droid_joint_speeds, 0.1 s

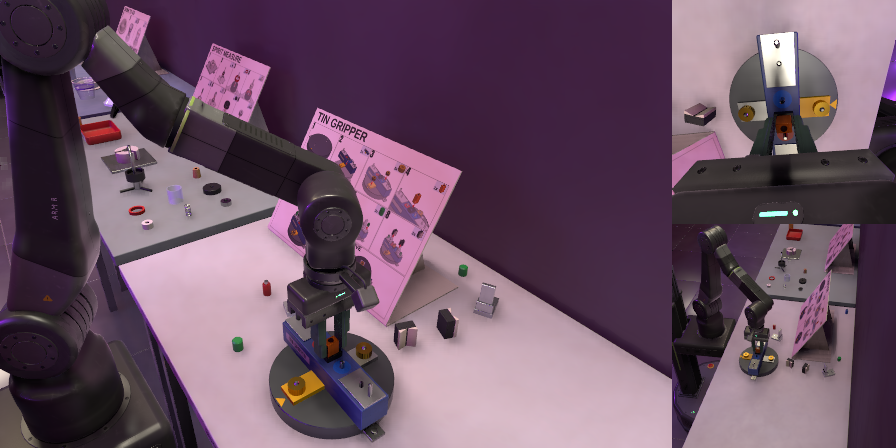R joints 31 23 96 0 61 62, 383 -267 88, 0 0 -100, -100 4 0, 26. Torso joints 385. Base. Camera 59 -695 613, 53 68 -51, 79 -61 0

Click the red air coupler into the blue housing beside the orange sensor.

[-0.01, -0.17, -0.12, 0.01, 0.26, -0.04, 0.77, -0.001, 0.000, 0.000, 0.00]
